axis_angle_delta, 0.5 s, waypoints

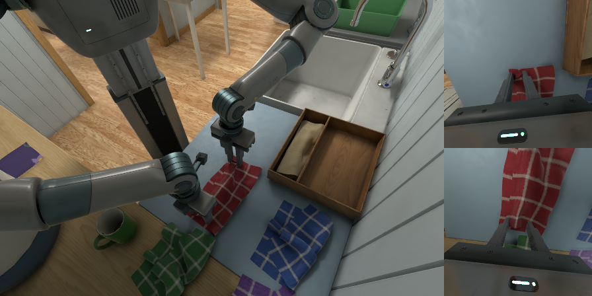R 534 -62 14, 0 0 -100, 92 39 0, 49. L 438 135 14, 0 0 -100, 92 39 0, 26. Base. Camera 802 -78 669, -54 25 -81, 55 83 -11

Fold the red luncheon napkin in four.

right position: -0.1 0.0 2.4; rotation: 0.45 0.89 -0.06 0.1; gripper: 4.9
left position: -0.1 0.0 2.5; rotation: -0.24 0.60 -0.77 0.2; gripper: 2.6
base: 0.0 0.0 0.0
